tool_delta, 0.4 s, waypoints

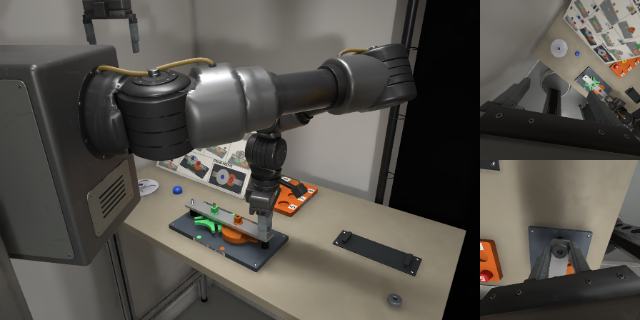R 50 516 700, 0 100 0, -32 0 -95, 37. L -339 115 972, 0 100 0, 99 0 -17, 110. Base. Camera 586, -1 42 91, 100 2 0

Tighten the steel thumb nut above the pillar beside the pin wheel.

R500500499500500394500 L501500500 B500500501
